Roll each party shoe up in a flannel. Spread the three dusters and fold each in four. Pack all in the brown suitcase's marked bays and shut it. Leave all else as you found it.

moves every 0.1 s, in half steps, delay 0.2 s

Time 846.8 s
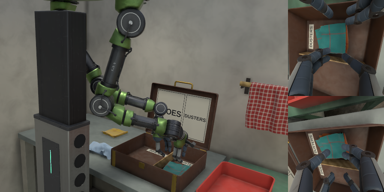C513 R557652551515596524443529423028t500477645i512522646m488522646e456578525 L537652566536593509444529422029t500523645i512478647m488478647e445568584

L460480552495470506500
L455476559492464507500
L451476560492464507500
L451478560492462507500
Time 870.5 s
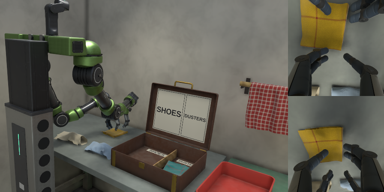C513 R466670712492599490581500441038t500472645i512527647m488527646e454617626 L451670692508599511581500441038t500528645i512473647m488473647e366640647

R519524507502504501500 L517524511505504504500
R517528508502506501500 L515526509505504504500
R514530505503506502500 L511530509506504502500
R510532503 L508532506504504501500
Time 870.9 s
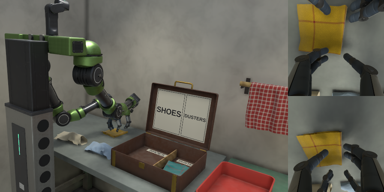C513 R469673714491599490579501439038t500472645i512527647m488527646e456615628 L454673694506599513579503439038t500528645i512473647m488473647e369639648

R506532502 L505534504503504500500
R503532500 L500532500
R500528500 L498528499
R500524497 L498524499
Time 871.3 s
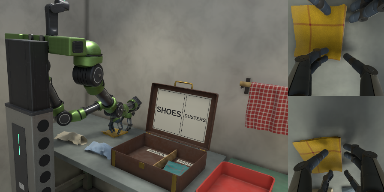C513 R471679715490599492578503437038t500472645i512527647m488527646e458614629 L456679695505599515578506437038t500528645i512473647m488473647e370638649

hold
R498506496
hold
hold
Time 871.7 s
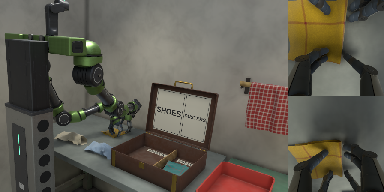C513 R472683715490599492578503437038t500472645i512527647m488527646e458613630 L456683695505599515577506437038t500528645i512473647m488473647e370639648

hold
L498500499
R498500499 L498502499
R498502499 L498504499
R497504498 L500506500
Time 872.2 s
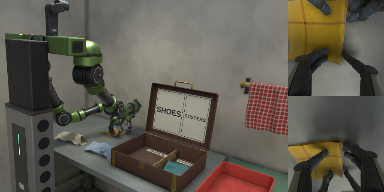C513 R472684715490599492578503437038t500472645i512527647m488527646e458613630 L456684695505599515577506437038t500528645i512473647m488473647e369639648

R498504496 L500508500
R498504496 L500508500
R498504496 L498508499
R498506496
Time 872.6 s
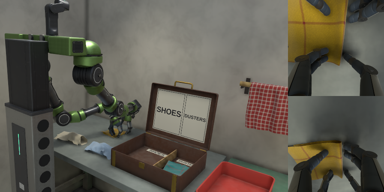C513 R471685715490599492578503437038t500472645i512527647m488527646e458612630 L456685696505599515577506437038t500528645i512473647m488473647e369639648

hold
R498504499499500502500i500501500
Lt500501501
Rt500500501 L498506499m500501500
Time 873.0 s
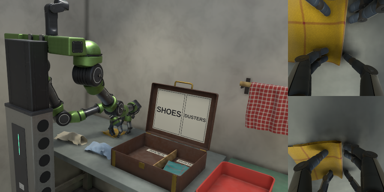C513 R471685715490599492578503437038t500472645i512526646m488527646e458612630 L456685696505599516577506437038t500528645i512473647m488473647e370638648

Ri500501501
hold
Lt500502500
hold
R498504496500500500500
hold
Rt500499500i500501501
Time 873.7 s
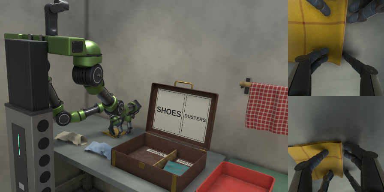C513 R471685715490599492578503437038t500472646i512527646m488527646e459612630 L456685696505599515577506437038t500528645i512473647m488473646e370639648

hold
Rt500505500i500497501m500496500 Lt500497501i500505500m500504501
R497504498i500496501 L497506500t500496500m500504500
R496504499t500506500i500495500m500496500 L496506502t500496500i500506499m500505500
R494504501t500506500i500494500m500496501 L495506504t500495500i500506500m500505500
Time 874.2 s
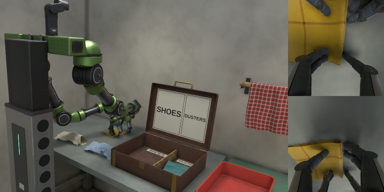C513 R471685715490599492578503437035t500474646i512527647m488526646e458612630 L456685696505599515577506437036t500527646i512475647m488474647e370639648

R493504502t500506500m500496501 L492506504t500495500i500506500
R493504502t500506500m500495500 L492504504t500495500m500504500
R492502501t500506500i500494500m500494500 L492506504t500495500i500505500m500504500
R492502501t500506500m500494500 L493506502t500495500i500506500m500504501
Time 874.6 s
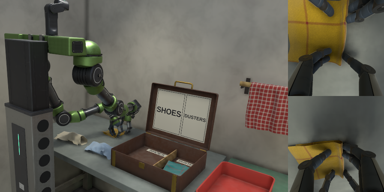C513 R471685715490599492577502437025t500480646i512524647m488522647e458612630 L456685696505599515577506437026t500523646i512482647m488478646e370639649

R492504501t500506500i500494500m500494500 L493506502t500495500m500504501
R493502502t500507499i500494499m500493499 L493506502t500495500i500506500
R493504502t500507499i500494499m500493499 L493506502t500494500i500506500m500504501
R493502502t500507499i500494499m500493499 L493506502t500494500i500506500m500505501
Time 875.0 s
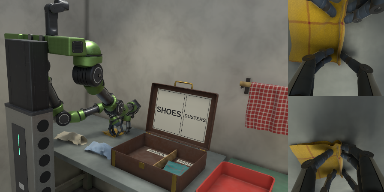C513 R470685716490599492578503437016t500485646i512520647m488517648e458611631 L455685697505599515577506437017t500518646i512487647m488482646e369639649

R493502502t500506500i500494500m500493500 L492506501t500493499i500506499m500505500
R494502501t500506500i500495500m500494500 L492506501t500493499i500506500m500505500
R496504502t500506500i500495500m500494500 L492508501t500498499i500506500m500506500
R497504500t500502499i500494500m500493499 Li500506500
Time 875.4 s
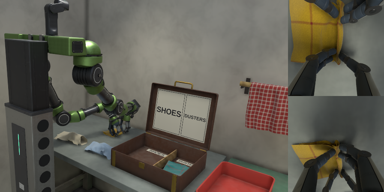C513 R469685717490599492578503437005t500491646i512515647m488511647e458611632 L454684698505599516577506437008t500514646i512493647m488486647e369639649

Ri500494500m500497499 L496506499m500505500
Ri500493499 Li500504499m500506500
Ri500492499 Lt500496498i500504498m500502499
R498502499 L497508498t500491497i500507497m500506498
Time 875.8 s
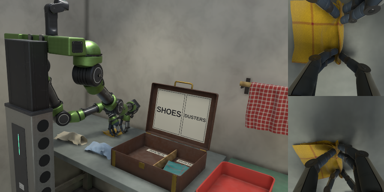C513 R469684717490599492578503437003t500491646i512512648m488510648e458610632 L454684698505599516577506437005t500515646i512497648m488490647e369639649

Rt500505498i500496498m500495498 Lt500486495i500511495m500509496
R498504499t500510496i500493497m500491497 Lt500485494i500512495m500510496
Rt500515493i500489495m500488495
Rt500515493i500488495m500488495 Li500512494m500510496
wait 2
R498496499 L497500498
R496490499 L494492498
R493480502 L492482501
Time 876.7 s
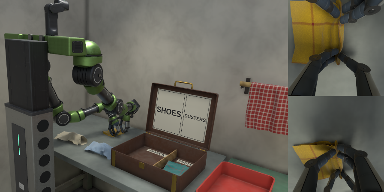C513 R469685717490599492578503437001t500492646i512510647m488509647e458610632 L454685698505599516577506437002t500514646i512498647m488491646e369639649

R492470504 L489472504
R488462506 L486464505
R486460505 L486462505
R489472504 L489474504
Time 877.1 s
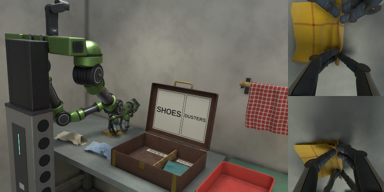C513 R468682718490599491578503437000t500492646i512510647m488509647e457611631 L453682699505599515577506437001t500513645i512498647m488492646e368639649

hold
R497494500 L498496499
hold
L500498497
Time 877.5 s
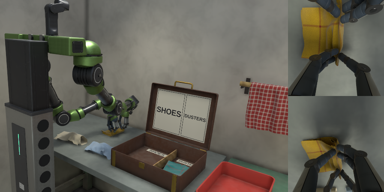C513 R466677719490599492578503437000t500492646i512510647m488509647e456612631 L451677700505599515577506437001t500513645i512498647m488492646e368639650

hold
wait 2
R500496497 L498496499
R501490498e502486504 L498490499e503490502
R500478497e502474504 L500478497e503478502
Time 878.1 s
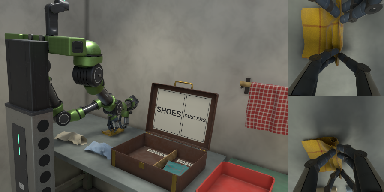C513 R466677719490599491578503437000t500492646i512510647m488509647e456612631 L451677700505599515577506437001t500513645i512498647m488492646e368639650

R500466497e504460505 L500466497e502464501
R498454499e502450504 L500456497e502454501
R498444499e502446504 L498446499e503450502
R498438499e502446504 L498438499e505448504
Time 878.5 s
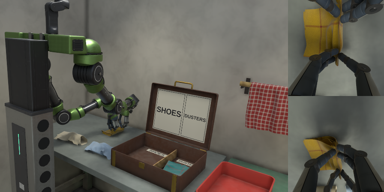C513 R466674719490599491578503437000t500492646i512510647m488509647e456609631 L451674700505599515577506437001t500513645i512498647m488492646e368636650

R500440497e502446504 L498440499e505448504
R500442497e503446502 L500442497e503448502
R500448497e502444504 L500448497e503448502
R500448497e502444504 L500448497e503448502
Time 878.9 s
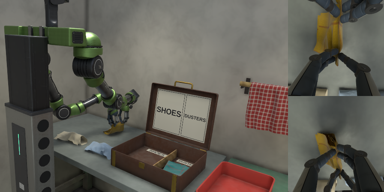C513 R466664719490599492578503437000t500492646i512510647m488509647e456601631 L451665700505599515577506437001t500513645i512498647m488492646e368627650

R500448497e502444504 L500448497e503448502
R498448499e502444504 L498448499e503448502
R498450499e502444504 L498450499e502448501
R498448499e502444504 L497448498e502448501
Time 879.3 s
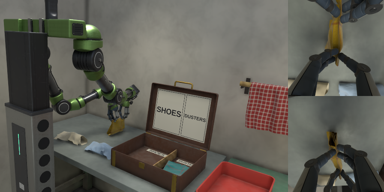C513 R466655719490599491578503437000t500492646i512510647m488509647e456592631 L451656700505599515577506437001t500513645i512498647m488492646e368619650

R500448497e502444504 L498450496e502448501
R500446497e502444504 L500448497e503448502
R500448497e502444504 L500450497e503448502
R500446497e502444504 L500448497e503448502
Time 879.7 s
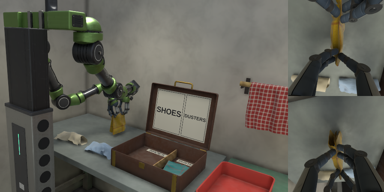C513 R466647719490599492578503437000t500492646i512510647m488509647e456583631 L451647700505599515577506437001t500513645i512498647m488492646e368610650

R498446499e502444504 L498448499e503448502
R498448499e502444504 L497448498e503448502
R497450498e502444504 L497450498e503448502
R500450497e502442504 L498448496e503448502
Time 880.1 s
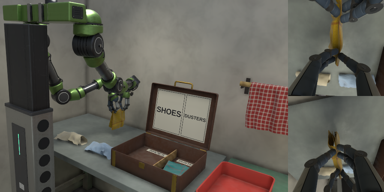C513 R466638719490599492578503437000t500492646i512510647m488509647e456574631 L451638700505599515577506437001t500513645i512498647m488492646e368601650

R500448497e502442504 L500448497e503446502
R500446497e504442505 L500446497e503446502
R500446497e502442504 L500448497e503446502
R500452497e504442505 L500454497e502446501
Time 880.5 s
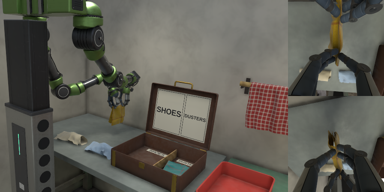C513 R466629719490599491578503437000t500492646i512510647m488509647e456566631 L451629700505599515577506437001t500513645i512498647m488492646e368592650

R498462499e502442507 L500464497e502450501
R498474499e502456507 L497476498e502464501
hold
hold
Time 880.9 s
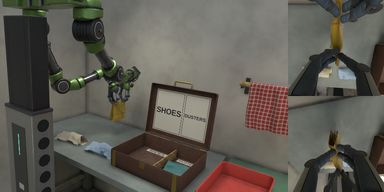C513 R466621719490599491578503437000t500492646i512510647m488509647e456556631 L451621700505599515577506437001t500513645i512498647m488492646e368583650

hold
R500496497 L500496497
hold
hold
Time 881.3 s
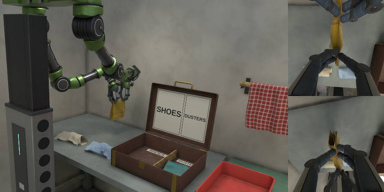C513 R466620719490599491578503437000t500492646i512510647m488509647e456554631 L451620700505599515577506437001t500513645i512498647m488492646e368581649

hold
hold
hold
hold
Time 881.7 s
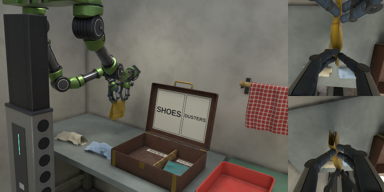C513 R466620719490599491578503437000t500492646i512510647m488509647e456554631 L451620700505599515577506437001t500513645i512498647m488492646e368581649

hold
hold
hold
hold
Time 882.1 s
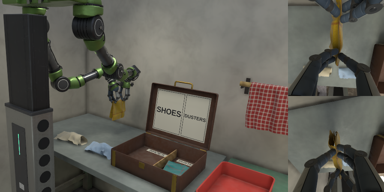C513 R466620719490599491578503437000t500492646i512510647m488509647e456554631 L451620700505599515577506437001t500513645i512498647m488492646e368581649

R499500484503506502500 L496498489502504501500
R499500472505510504500 L492498478503508502500
R499502459506516505500 L489500469505514504500
R501500453508518503500 L490500464508518503500
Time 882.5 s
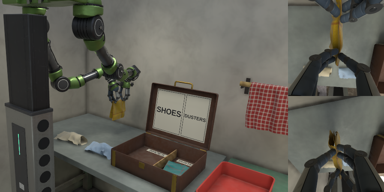C513 R466620719489599492577503436000t500492646i512510647m488509647e456555631 L451620700505599515577506436001t500513645i512498647m488492646e368581649

R502502448509520505500 L488500463508520503500
R503502447509522505500 L489500461508522503500
R504502445508524506500 L491502460505524504500
R507500442508526506500 L493500460506526505500
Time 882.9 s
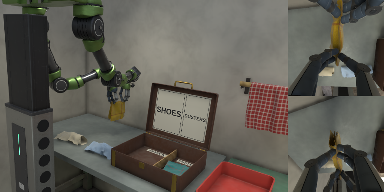C513 R466620711486599497570508429000t500492646i512510647m488509647e454566620 L449620694505598519570510430001t500513645i512498647m488492646e366583646

R508500438509526505500 L495500458508528503500
R509500436509528502500 L496500456508528503500
R511500433509530502500 L499500456506530502500
R514498430509532502500 L501498456506532502500
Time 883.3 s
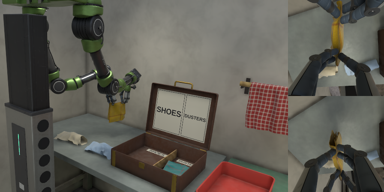C513 R468620702483598505559514420000t500492646i512509647m488509647e451575607 L448621688505597522559515420001t500513645i512498647m488492646e364584643

R518500428509534502500 L505498454509534502500
R519498426509534502500 L507498452509534502500
R522498423509536502500 L511498450509536502500
R523498422507536501500 L512498451509536502500
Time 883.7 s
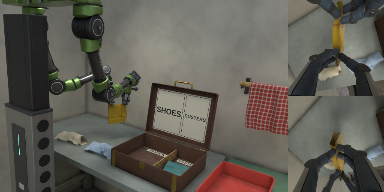C513 R470621691484598514542519411000t500492646i512509647m488509647e446582592 L449621680509596525543519412001t500513645i512498647m488492646e363584641

R524500420508538499500 L518498451507538501500
R526498421507538498500 L519498452507538501500
R527498422507536498500 L524498453506538499500
R530498425506536499500 L527498455506536499500
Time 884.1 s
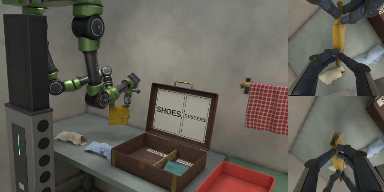C513 R475620677487597522522524406000t500492646i512509647m488509647e440586577 L451620672514595528522524406001t500513645i512498647m488492646e363584638

R532498426504536498500 L530498458504534498500
R532498429502534497500 L533496460503534500500
R535496431502534497500 L536496460501534498500
R535496431501534498500 L539494459501534498500
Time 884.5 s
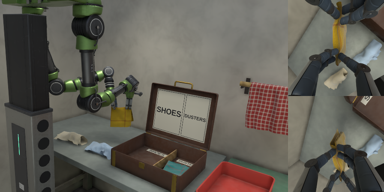C513 R480620664493596528501528404000t500492646i512509647m488509647e432587565 L456620664520594527501528404001t500513645i512498647m488492646e366584637

R537496433501534498500 L540496458501532498500
R536496434500532497500 L542494459501532498500
R537494435500530497500 L543494460501530498500
R539494439500528497500 L547494463501528498500
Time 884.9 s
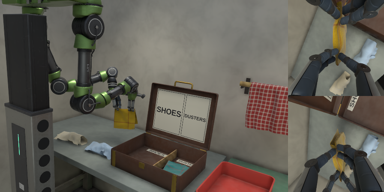C513 R487620653500595530482529406000t500492646i512509647m488509647e425587558 L463620657526594524482529406001t500513645i512498647m488492646e371582637

R540496442500526497500 L547496463500526500500
R540496445500524497500 L547496463500524500500
R539496449498520499500 L547494465498520499500
R539496452500518500500 L546496467498518499500
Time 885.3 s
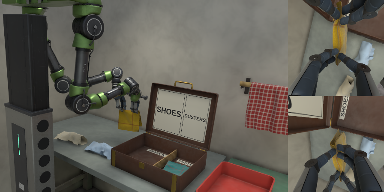C513 R494619642506595529466530411000t500492646i512509647m488509647e420586554 L472619650530593520466530411001t500513645i512498647m488492646e378580637

R540496455500516500500 L546496467498516499500
R539496457498516499500 L544496469501516498500
R537496458498514499500 L542496469501514498500
R536496460500514497500 L540496471500512500500
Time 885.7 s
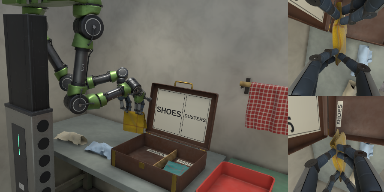C513 R502619633509595529456530415000t500492646i512509647m488509647e418586555 L480619645532593515456529415001t500513645i512498647m488492646e386576636

R534496463500512497500 L539496472498512499500
R534498466498510499500 L538496471498510499500
R533498467498508499500 L536498473498510499500
R532498469498508499500 L535496474500508500500
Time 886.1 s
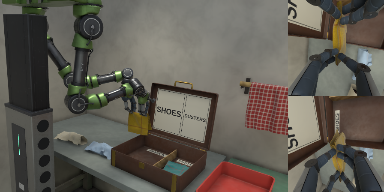C513 R508618626512595528450530419000t500492646i512509647m488509647e418586557 L488618639533593513450529419001t500513645i512498647m488492646e393572635

R528498471498508499500 L531498476500506500500
R525498474 L528496476501506498500
R524496476500504500500 L526496480
R522496479500504500500 L521498483498504499500
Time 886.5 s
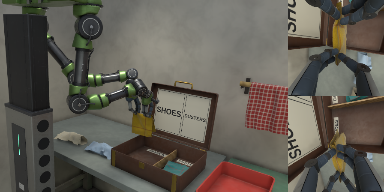C513 R515618621514595526446530421000t500492646i512509647m488509647e419586559 L495618635534593511446529421001t500513645i512498647m488492646e400567634

R514496485 L514498488
hold
hold
R497498500
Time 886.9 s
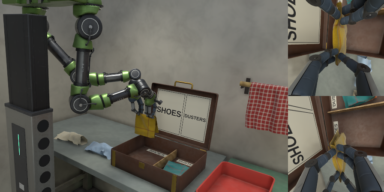C513 R519618617514596526444529423000t500492646i512509647m488509647e421587560 L499618632535593510444529422001t500513645i512498647m488492646e404564633

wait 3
L497498500
R496498502 L496496502
hold
hold
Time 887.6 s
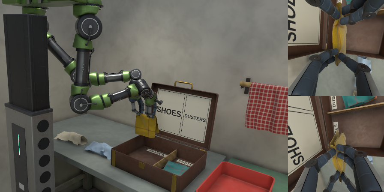C513 R519618617515596526444529423000t500492646i512509647m488509647e421587560 L500618631535593510444529422001t500513645i512498647m488492646e404564633

hold
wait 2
B500497500
B500490500
B500480500
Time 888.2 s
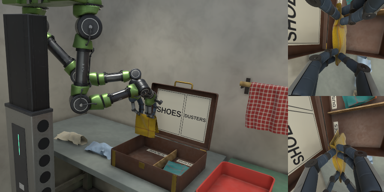C513 R519618618515596526444529423000t500492646i512509647m488509647e421587560 L500618632535593510444529422001t500513645i512498647m488492646e404564633

B500470500
B500461500
B500454500
L504502495503500500500 B500449500
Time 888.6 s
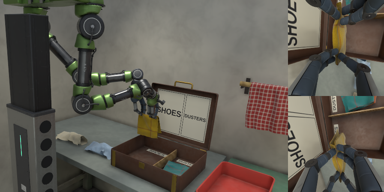C513 R524618614515596525444529423000t500492646i512509647m488509647e427587556 L505618628535593509444529422001t500513645i512498647m488492646e410564629

L500500497 B500445500
B500443500
L494496501500500500500 B500442500
B500444500
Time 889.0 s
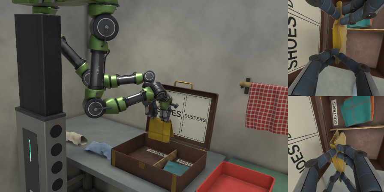C513 R542618601515596526444529423000t500492646i512509647m488509647e445587543 L523618615535593510444530423001t500513645i512498647m488492646e427564616

B500448500
B500454500
L494498501 B500460500
B500468500
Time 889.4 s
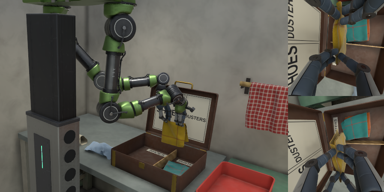C513 R562618586514596526444529423000t500492646i512509647m488509647e464587529 L543618601535593511444530423001t500513645i512498647m488492646e446564602

B500477500
B500487500
hold
hold
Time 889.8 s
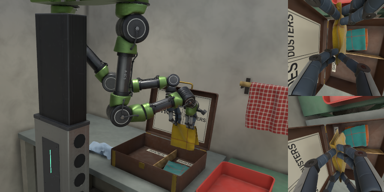C513 R573618578514596526444529423000t500492646i512509647m488509647e475587521 L554618592535593511444530423001t500513645i512498647m488492646e457565594

hold
hold
hold
hold
